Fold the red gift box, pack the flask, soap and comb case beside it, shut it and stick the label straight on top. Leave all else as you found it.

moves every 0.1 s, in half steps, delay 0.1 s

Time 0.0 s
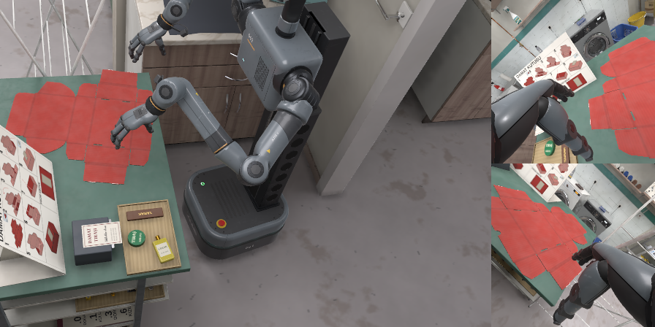C553 R486863629500600500409500459096t517487622i529606624m506607625r482607621e545746681 L483842513500600500591500542096t517513622i529394623m506393625r482393621e579832484

hold
R500496500 L500496500
R500484500e500484500 L500484500e500484500
R500468500e498468500 L500468500e500466500
R500454500e502456500 L500454500e500456500
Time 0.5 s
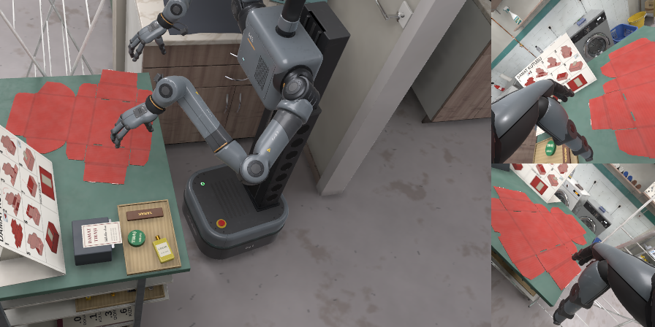C553 R486859629500600500409500459096t517487622i529606624m506607625r482607621e546742680 L483839513500600500591500542096t517513622i529394623m506393625r482393621e579828484

R502446500e510452497 L502446500e496454500
R502452500e506454499 L502450500e498456500
R502456500e502456498 L500456500e500458500
R500460500e498458500 L500462500e500460500
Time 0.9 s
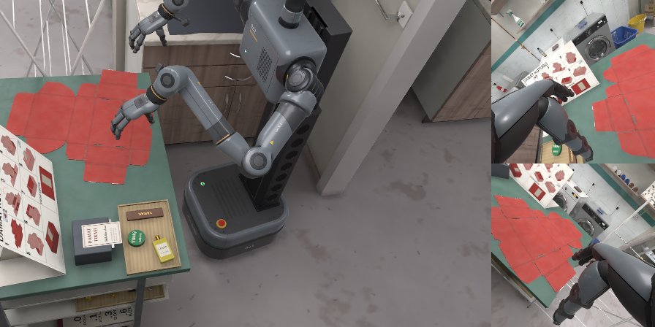C553 R487850629500600500409500459096t517487622i529606623m506607625r482607621e547735680 L484829513500600500591500542096t517513622i529394623m506393625r482393621e578821484

R498460500e498460500 L500460500e500458500
R500460500e498460502 L500460500e500460500
R502456500e502458500 L500456500e500458500
R502460500e498460502 L502460500e502460500
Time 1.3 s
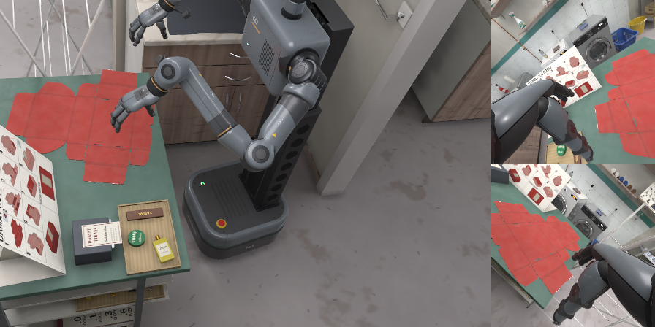C553 R486840629500600500409500459096t517487622i529606623m506607625r482607621e547723680 L483819513500600500591500542096t517513622i529394623m506393625r482393621e578810484

R500472500e485466504 L502470500e504464500
R500488500 Le504480500
hold
R498500500
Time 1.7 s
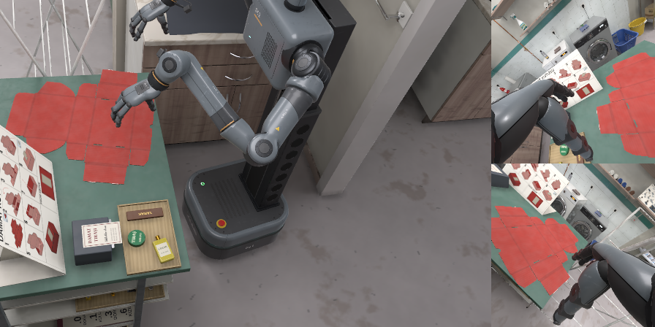C553 R487837629500600500409500459096t517487622i529606623m506607625r482607621e545719681 L484816513500600500591500542096t517513622i529394623m506393625r482393621e579805484

hold
hold
B500500499
L500498500 B498500490
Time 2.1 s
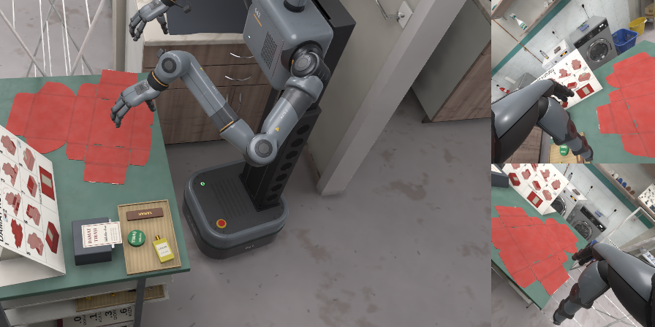C553 R486836629500600500409500459096t517487622i529606623m506607625r482607621e545719681 L484816513500600500591500542096t517513622i529394623m506393625r482393621e579805484

B494500473
R502500504 L500498504 B489500455
B487501446
B489501450
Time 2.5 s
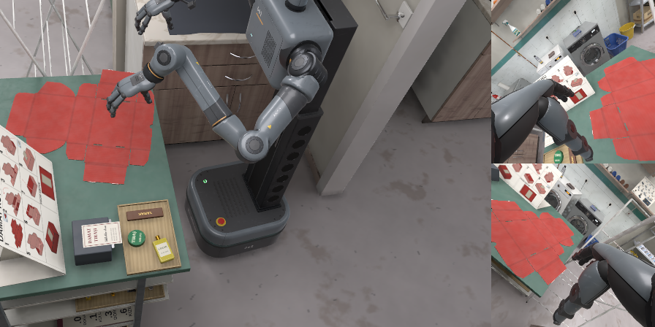C553 R494836644500600500405500470096t517487622i529606623m506607625r482607621e558719689 L478816529500600500595500532096t517513622i529394623m506393625r482393621e570805489

B492500465
B496500486
R493500488 L495506486
hold
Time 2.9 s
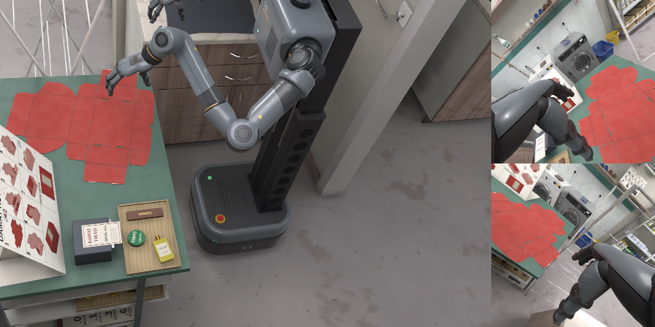C553 R500836653500600500403500476096t517487622i529606623m506607625r482607621e567719693 L476815540500600499597500525096t517513622i529394623m506393625r482393621e564805493

hold
hold
hold
hold
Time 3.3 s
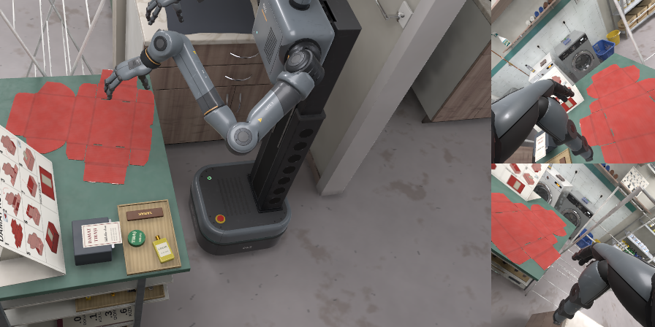C553 R499836652500600500403500476096t517487622i529606623m506607625r482607621e566719692 L476815538500600500597500526096t517513622i529394623m506393625r482393621e565805493

hold
hold
hold
hold
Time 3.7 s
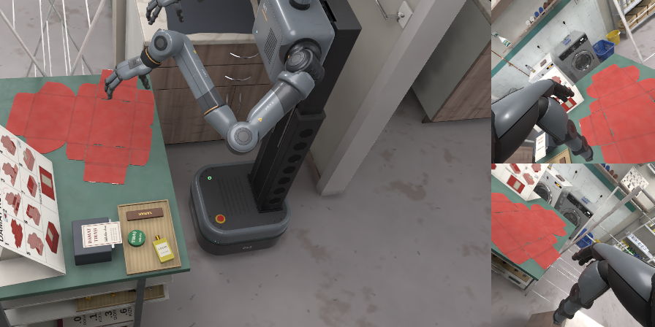C553 R499836651500600500403500476096t517487622i529606623m506607625r482607621e566719693 L476816538500600500597500526096t517513622i529394623m506393625r482393621e565805493

L502504500
L506516496500504500500
L509532488502506502500
L515548479504510502500e543530488
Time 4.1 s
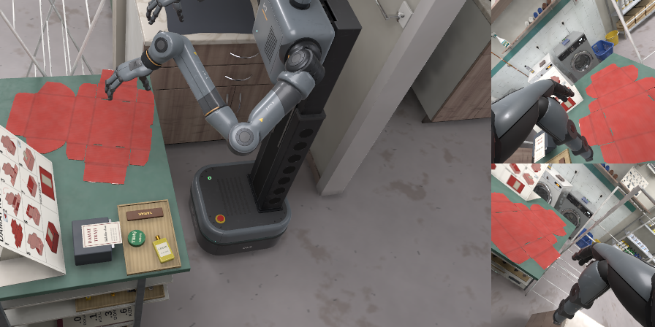C553 R499836652500600500403500476096t517487622i529606623m506607625r482607621e566719693 L477818538500600500597500524096t517513622i529394623m506393625r482393621e566806492

L523560477504512502500e557538485
L533570474504514504500e571540482
L541576474502516504500e583540482
L549578474502518506500e593536483
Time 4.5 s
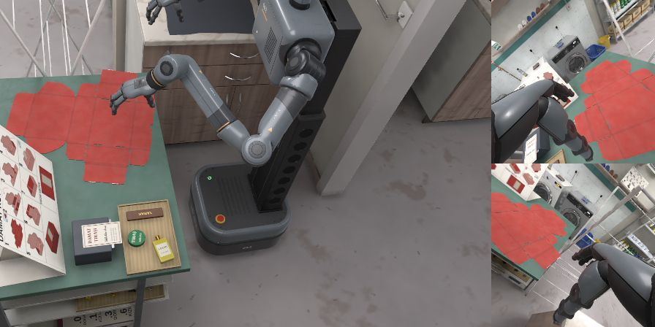C553 R499836652500600500403500476096t517487622i529606623m506607625r482607621e566719693 L483834532497600503599502513096t517513622i529394623m506393625r482393621e583815488

L557580475502520506500e601530485
L563576477500520508500e604522489
L567568483498520508500e602514493
L568558489498518508500e596506495
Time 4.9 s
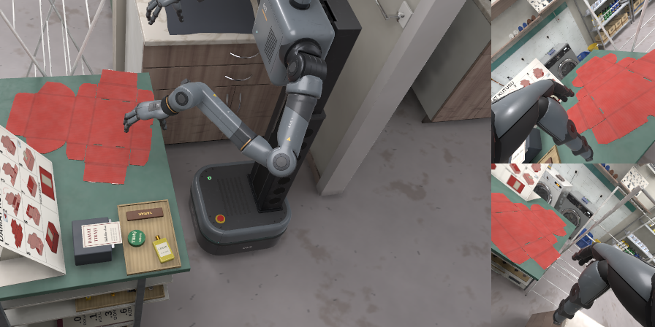C553 R499836652500600500403500476096t517487622i529606623m506607625r482607621e566719693 L497850527492600503600508498096t517513622i529394623m506393625r482393621e605820486

L566550493498518506500e588498498
L560540497498516506500e576494500
L550532499498514506500e564490501
L540524500498510504500e548490502
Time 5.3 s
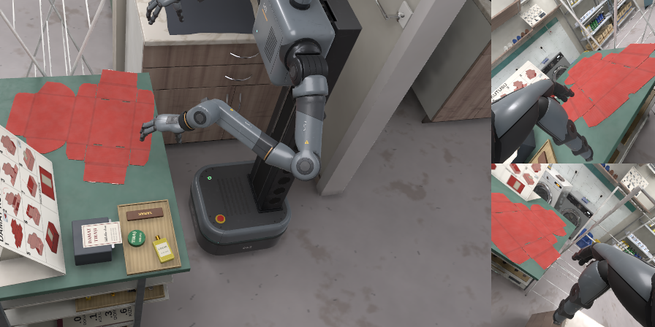C553 R499836652500600500403500476096t517487622i529606623m506607625r482607621e566719693 L509859526487599503598513486096t517513622i529394623m506393625r482393621e622819485

L528514503498508502500e532492500
L514508501
hold
hold
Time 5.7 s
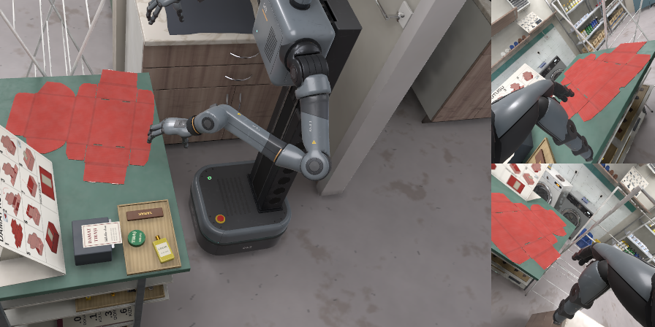C553 R499836652500600500403500476096t517487622i529606623m506607625r482607621e566719693 L513861526486599502597514482096t517513622i529394623m506393625r482393621e626818486

hold
hold
R498500496500498502500
R496502492498496502500
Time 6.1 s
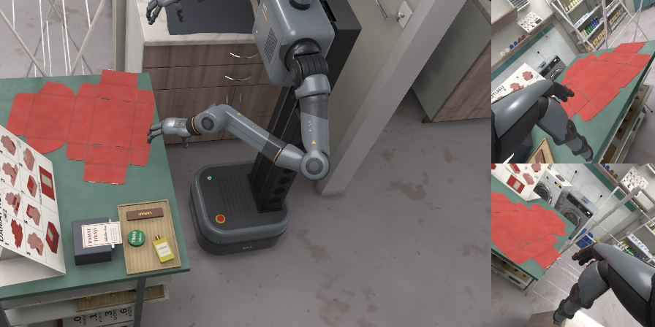C553 R499836651500600500403500475096t517487622i529606623m506607625r482607621e566719693 L513861526486599502597514482096t517513622i529394623m506393625r482393621e626818485

R491504488496494504500e495522526
R487506485496492506500e494532536
R483508483496492508500e492540540
R481508479496490508500e490548545
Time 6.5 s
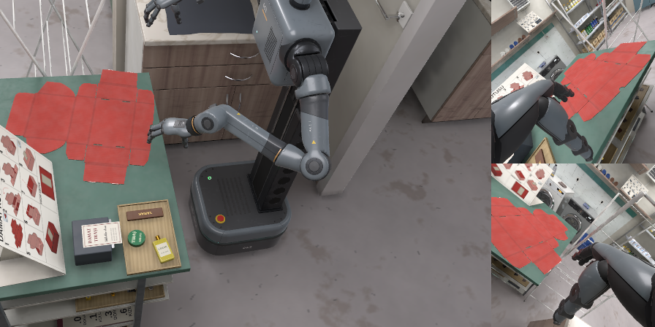C553 R497837649496600498404496471096t517487622i529606623m506607625r482607621e565723697 L513861526487599502597514482096t517513622i529394623m506393625r482393621e626818485

R481508475497488510500e490558549
R479510473497488512500e491568551
R479512473497490512500e491580551
R477514475497492510500e493588550
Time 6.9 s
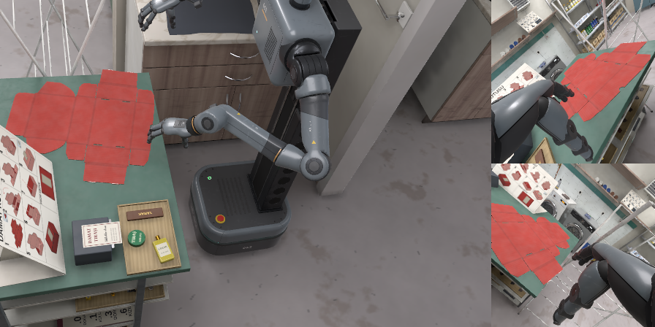C553 R491840642488599495408487462096t517487622i529606623m506607625r482607621e562740710 L513861526487599502597514482096t517513622i529394623m506393625r482393621e626818485

R477516475497492510500
R481520475499492510500
R483522475501492510500
R485524475502492506500e503610524
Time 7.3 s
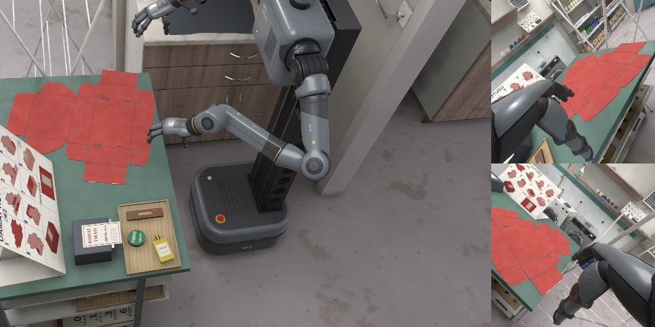C553 R487844638483598492411482458096t517487622i529606623m506607625r482607621e562756717 L513861526487599502597514482096t517513622i529394623m506393625r482393621e626818486

R489526475502492504500e505610514
R493530474502492502500e508612504
R497530474502492500500e512610495
R501530472502490500500e513604487
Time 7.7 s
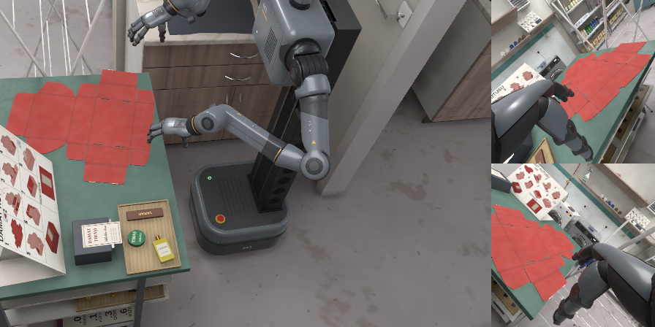C553 R485850632482598493414481452096t517487622i529606623m506607625r482607621e563780720 L513861526487599502597514482096t517513622i529394623m506393625r482393621e626818485

R505530472504490498500e515600481
R508528470502490496500e517592475
R510524469502490496500e517580473
R511522471502488496500e517570471
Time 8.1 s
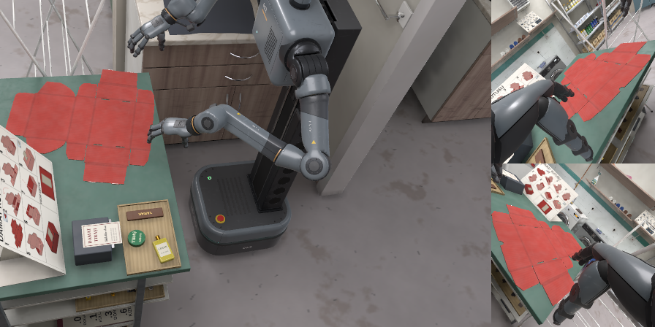C553 R486856625485599493418483445096t517487622i529606623m506607625r482607621e566801716 L513861526487599502597514482096t517513622i529394623m506393625r482393621e626818485

R511520473500488496500e515560473
R509516478498490496500e513548475
R509510480500494498500e511538477
R507506484500494498500e507526482
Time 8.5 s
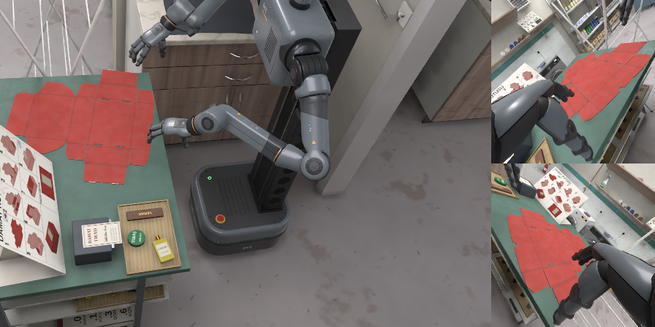C553 R489860619489599492422486439096t517487622i529606623m506607625r482607621e569816709 L513861526487599502597514482096t517513622i529394623m506393625r482393621e626818485

R503504490e505516490
R502502496e502508496
hold
hold
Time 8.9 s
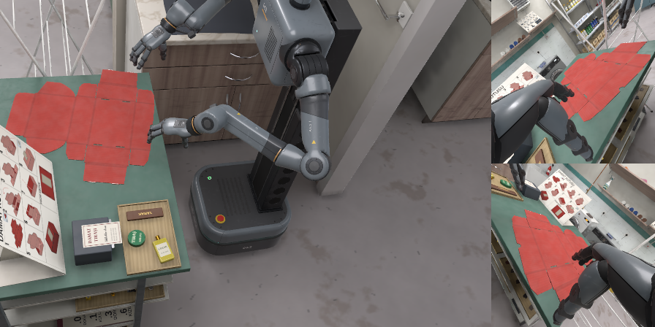C553 R490861618489599491423486437096t517487622i529606623m506607625r482607621e570819708 L513861526487599502597514482096t517513622i529394623m506393625r482393621e626818485

hold
R500500500 E510505
E534517
E563532
E582541
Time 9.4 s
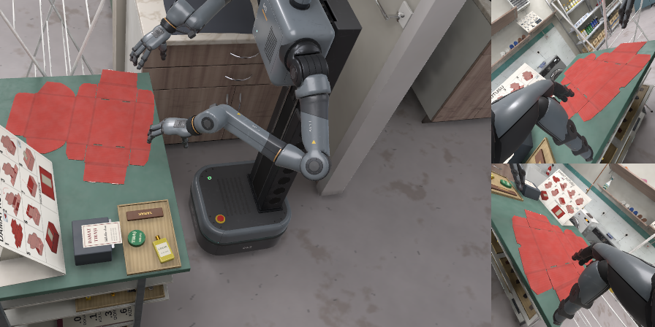C553 R490861618489599491423486437096t517487622i529606623m506607625r482607621e570818708 L513861526487599502597514482096t517513622i529394623m506393625r482393621e626818485

E579540
E555528
hold
hold
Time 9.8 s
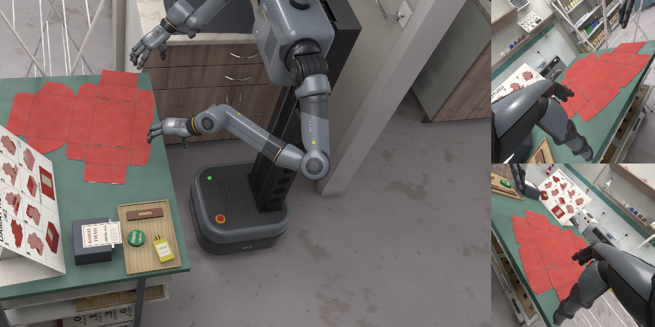C553 R490861618489599491423486437096t517487622i529606623m506607625r482607621e570818708 L513861526487599502597514482096t517513622i529394623m506393625r482393621e626818485

hold
hold
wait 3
Lt514492503i501494498m500497500
Lt545465499i502485493m500487497r499494498
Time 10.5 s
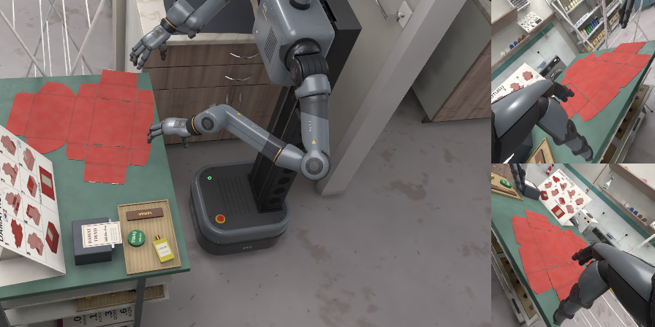C553 R490861618489599491423486437096t517487622i529606623m506607625r482607621e570818708 L513861526487599502597514482096t517513622i529394623m506393625r482393621e626818485

Lt560434482i503471481m500473492r498484493
Lt543413462i503470478m500463483r497470483
Lt504416453i503475478m500469481
Lt482445468i501488488m500487490
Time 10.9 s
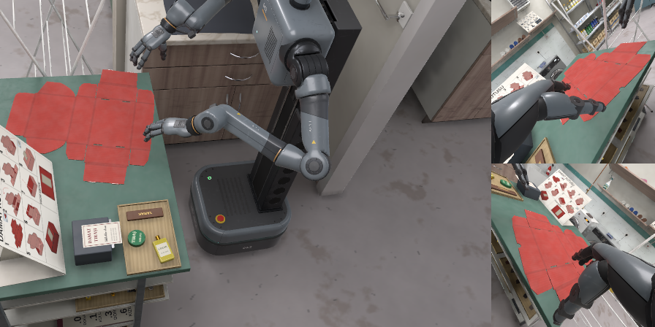C553 R490861618489599491423486437096t517487622i529606623m506607625r482607621e570818708 L513861526487599502597514482070t580454607i532370609m506366617r480376614e626818486

Lm500493493r499492492
Lt487491497i500499498m500496495r499493493
Lt493496498m500496496r499494494
Rt514509503i501506498m500502500 Li500499499
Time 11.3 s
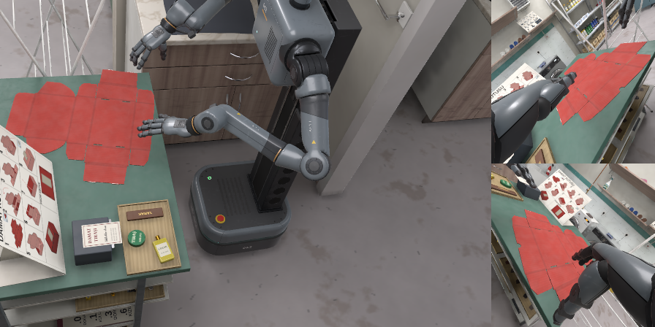C553 R490861618489599491423486437096t517487622i529606623m506607625r482607621e570818708 L513861526487599502597514482029t561399575i533359599m506348603r478357599e626818485

Rt545535499i502515493m500514497r499506498 Li500500499
Rt560566482i503529481m500527492r498516493 Li500499499
Rt543586462i503530478m500537482r497530483 Li500499498
Rt504583453i503525478
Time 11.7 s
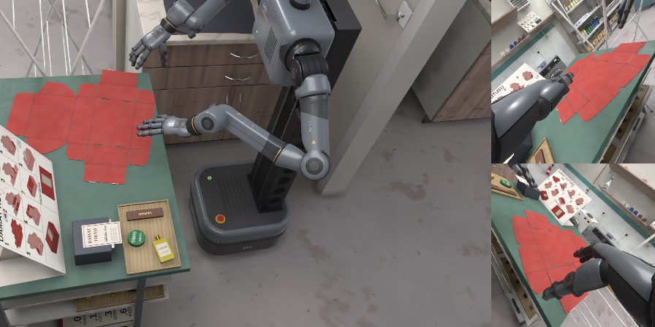C553 R490861618489599491423486437079t572531615i531625613m506627620r481618617e570818708 L513861526487599502597514482028t558397574i533358598m506347602r478355597e626818485

Rt482555468i501512488m500515489
Rm500508493r499509492 Li500501500
Rt490508497i500501498m500506494r499507492 Li500501500
R497504501t493504498 L498502499i500497496
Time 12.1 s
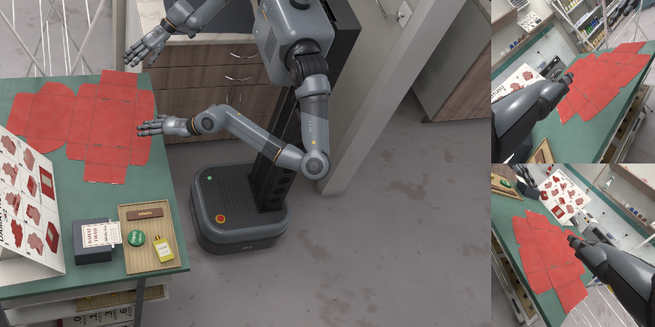C553 R490861618489599491423486437030t564600576i533642598m506651604r479641601e570818708 L513861526487599502597514482027t558397574i533361602m506347602r478355597e626818485

R484528498i500501499r500502497 L471524498
R467556497t498501499i500500499 L439552499
R456572497t498501500i500501499r500503497 L422566499
R455576496t497501500i500501498 L418568498
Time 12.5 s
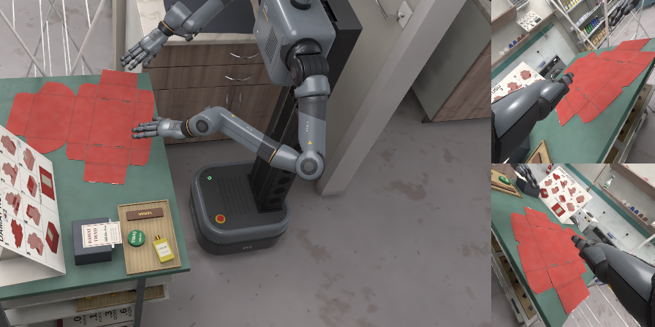C553 R487867618489599491423486437029t560602574i533641599m506653601r478642600e568821705 L507866526487599502597514482027t558397574i533361601m506347602r478355597e620822487

R457574495t498501500r500503496 L420566498501500503500
R461570496r500502497 L424564498
R467568498i500499500r500501499 L427564497
R471564498i500499500r500499500 L429564497
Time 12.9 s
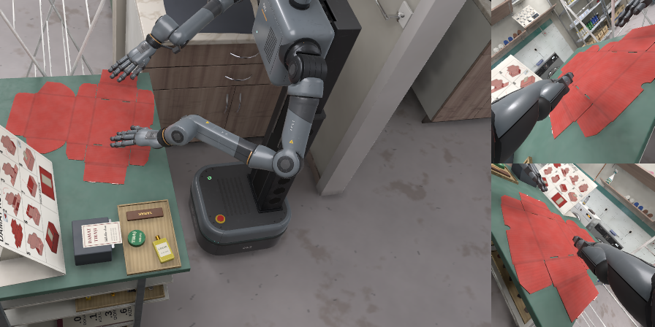C553 R477883617490599491423487437027t558603574i533640600m506653601r478645597e564827698 L490881526487599503597513482027t558397574i533360601m506347602r478355597e605829493

R479554499i500503496 L448560498
R490544498 L470552500
R500538500 L490548498
R502536501 L498542499
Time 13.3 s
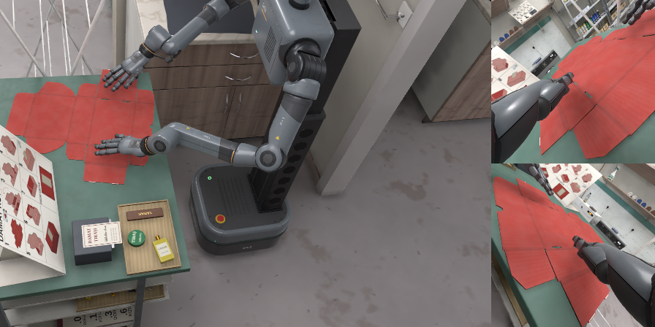C553 R472895616490599491423487437026t558603574i533639601m506653601r478644597e562830693 L479894525487599503597513481027t558397574i533360601m506347602r478355597e594832500

R502524501 L503528499
R500508500
L500502500
hold
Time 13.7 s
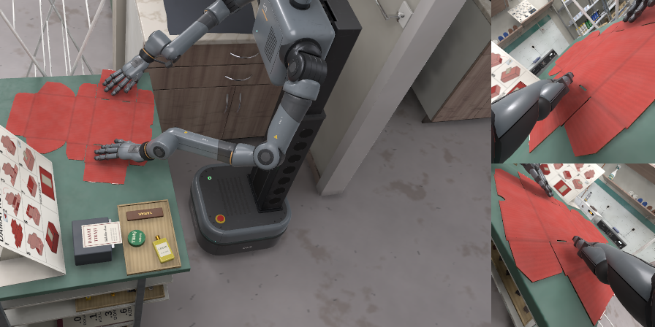C553 R472900616489599491423486437027t558603574i533640601m506653601r478644597e562832691 L479900525487599503597514481027t558397574i533360600m506347602r478355597e593833502

hold
hold
R500502500 L500500500
R500504500 L500504500
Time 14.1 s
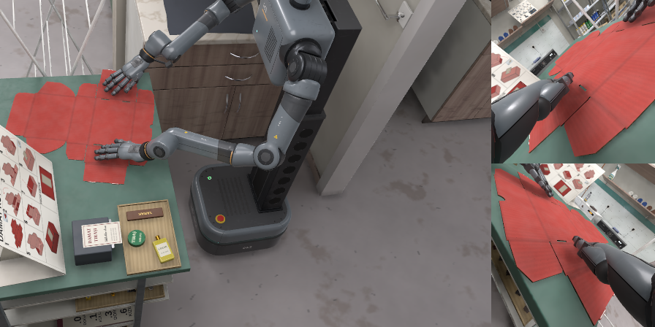C553 R472900616489599491423486437027t558603574i533640601m506653601r478644597e562832691 L479900525486599503597514482027t558397574i533360600m506347602r478355597e593833502

R500506500 L500508500
R500508500 L500508500
R500508500 L500506500
R500508500 L500506500
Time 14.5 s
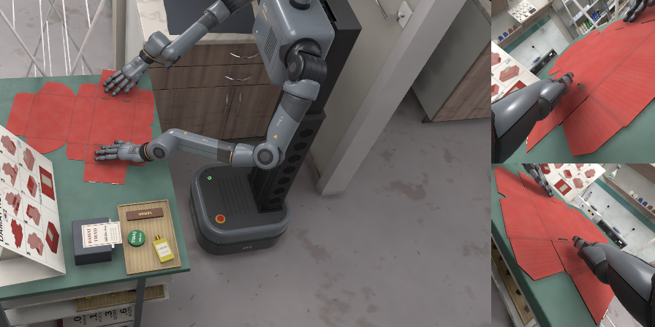C553 R472902616489599491423486437027t558603574i533640600m506653601r478644597e562833690 L479902525486599503597514482027t558397574i533360600m506347602r478355597e593834503

R500508500i500503496 L500508500i500501500
R500508500i500503495 L500508500i500497496
Ri500503495m500499501 L500508500m500499499
R500506500i500503495 L500510500i501496494
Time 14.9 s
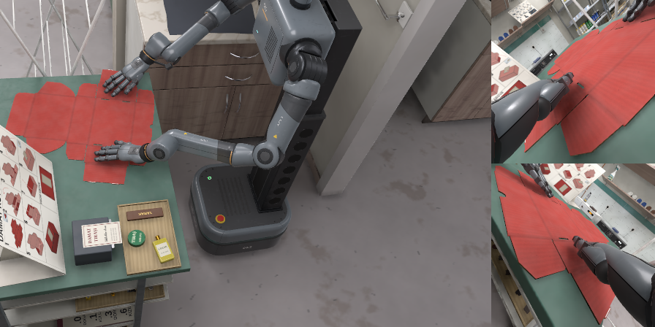C553 R472903616488599491424485437028t558603574i533641599m506654600r478644597e562833690 L479903525486599503597515481027t558397574i533360600m506347601r478355597e593834503

R500508500i500502495
Ri500499500m500498502 L500506500i500497495m500501501
Ri500501496 L500506500i500498495
R499508502i500501499m500497504 L500508500i500501499
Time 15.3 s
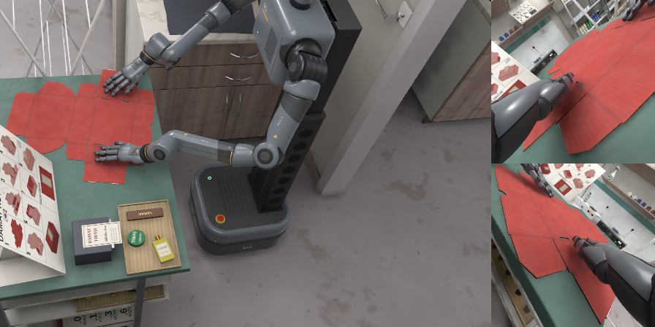C553 R472903616488599491424485437029t558603574i533642596m506654599r478644597e563833690 L479903525485599503597515481029t558397574i533358598m506345599r478355597e593834504

R506508502i500501500 L510508502i500499496m500501500r500503503
R518508502r500501500 L533508502i500499500m500502502
R529508502i500499502m500496505r500501500 L554508503i500501502m500504503r500502502
R533508502m500494506r500499502 L563508502i500501503r500501500
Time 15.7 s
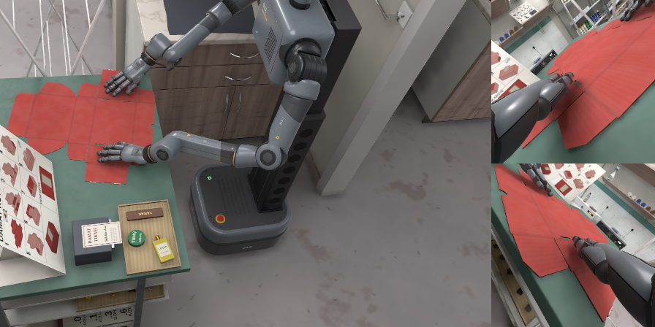C553 R474904617488599490424484437030t558603574i533644595m506656598r478645595e564834690 L483904526485599503597515481030t558397574i534356594m506344598r478355596e596835503

R536508500m500494507 L565508502i500501501
R533508502i500499501m500493507r500499501 L563510504m500504504
R533510502i500499501m500494507 L561510503m500504505r500501501
R533510502m500493508 L563510504i500501501
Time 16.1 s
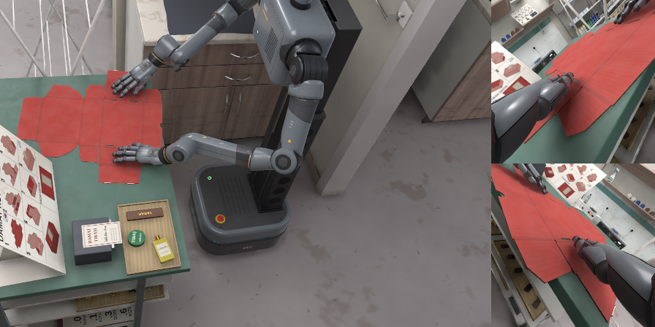C553 R481903617487599490424484437030t558603574i533643596m506655599r478645596e570834691 L496904526484599503597516482030t558397574i533357595m506345598r478355595e608836502

R533510502m500494507r500499501 L564510504m500505506r500500501
R534510500m500492509 L564510504i500501502
R536512500i500499501 L563510504i500502502m500506507r500501502
R536512500 L562510506r500503503
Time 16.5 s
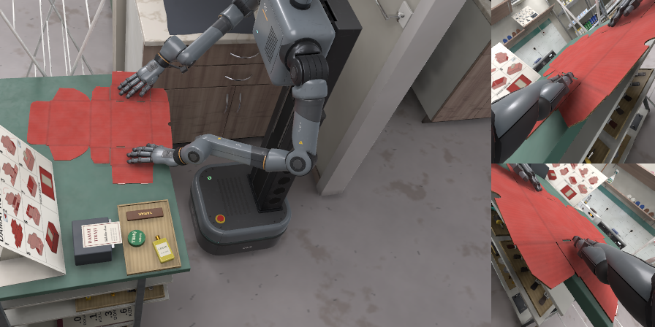C553 R488904616487599490424483438029t558603574i533643596m506655599r478645596e577835692 L510904528484599503597516482030t558397574i533356595m506345598r478354595e624835503

R534512500i500498501m500491510 L562510506i500502502m500506508r500502502
R534510500i500498502 L564512506500500494500m500506508r500502502
R530510500m500490510r500499502 L552512504i500502503r500502503
Ri500498503m500490510r500499501 L529512502m500508510r500503503
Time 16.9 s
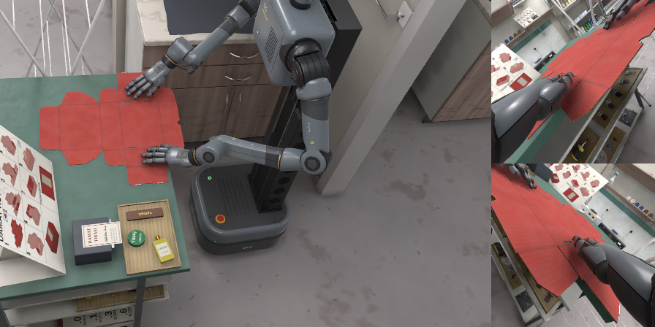C553 R495904616486599489424483438029t558603574i533642596m506654600r478645597e583835692 L521904529484599503597517482030t558397574i533357596m506345598r478355596e635833504

R506512500i500498502 Lm500509511
Ri500499501m500491510r500499500 Li500502502m500509510r500503503
Rm500491510 Lm500508509r500503503
R507514505r500501498 L512512502m500509510r500503504
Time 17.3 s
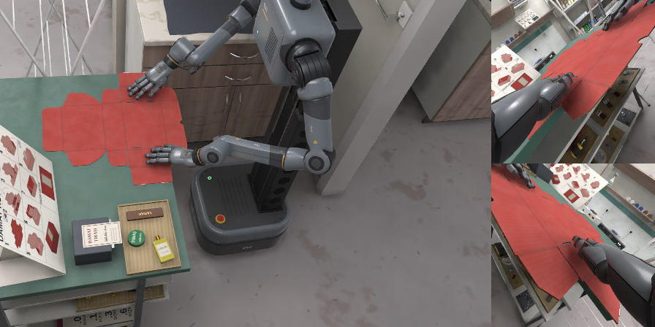C553 R495903616486598489424482438028t558603574i533642597m506653601r478643599e584835692 L522904529483598503597518482028t558397574i533358597m506346601r478356597e636833504

R514512509i500501500r500501497 L528512510m500509510
R516512510i500500501r500501497 L533512514m500508508
R512512509i500501500m500491509r500501497 L524514511i500499499m500509509r500501501
Ri500500499r500501496 L511514504m500508507
